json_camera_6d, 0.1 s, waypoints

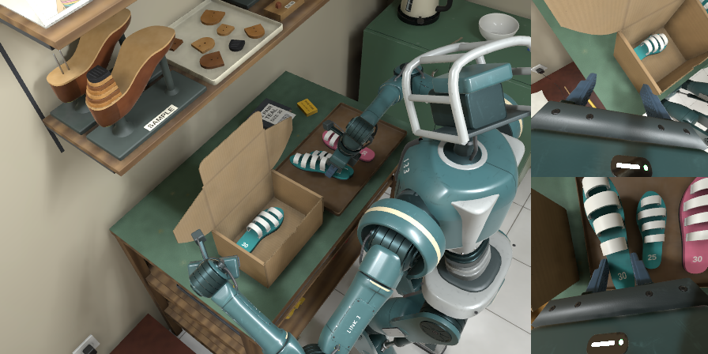R 205 -26 1503, -23 48 85, 52 -67 52, 39. L -116 213 1216, 0 3 100, 99 -15 0, 78. Base. Camera 1250, -9 -63 -77
{"right": {"position": [0.205, -0.026, 1.503], "rotation": [-0.821, -0.564, 0.093, 0.522, -0.674, 0.523], "gripper": 0.039}, "left": {"position": [-0.116, 0.213, 1.216], "rotation": [-0.145, -0.989, 0.029, 0.989, -0.145, 0.000], "gripper": 0.078}, "base": [0.000, 0.000, 0.000]}

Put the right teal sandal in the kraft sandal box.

{"right": {"position": [0.216, -0.047, 1.433], "rotation": [-0.938, -0.346, -0.025, 0.251, -0.728, 0.638], "gripper": 0.037}, "left": {"position": [-0.116, 0.213, 1.216], "rotation": [-0.146, -0.989, 0.029, 0.989, -0.146, 0.000], "gripper": 0.078}, "base": [0.000, 0.000, 0.000]}
